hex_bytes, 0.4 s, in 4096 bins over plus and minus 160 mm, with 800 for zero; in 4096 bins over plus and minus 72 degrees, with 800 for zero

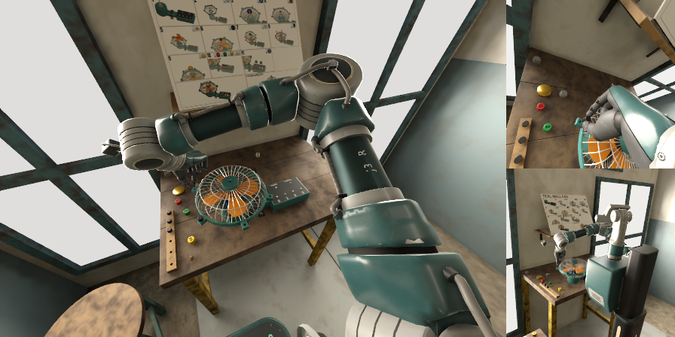R -186 353 351, 1 100 0, 16 0 99, 1, tips 15 36 124, 16 59 125, 7 45 63, -10 43 56, -22 42 51. Base. Head -21 43. Camera 498, -1 66 75, 100 2 0

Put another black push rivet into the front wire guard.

8067F4820800800800FFF81580A7F9800800800800800800800800800800800800800800800800800
